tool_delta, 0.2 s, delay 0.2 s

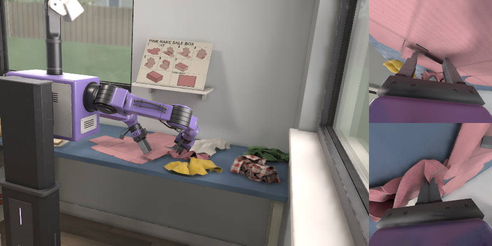R 16 599 1674, -22 77 60, -87 -43 23, 5. L -161 603 1663, 54 81 -21, 16 14 98, 63. Base. Camera 629, 2 25 97, 100 -7 0

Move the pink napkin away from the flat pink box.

R499493498503501499499 L516507499511506517501 B500500500
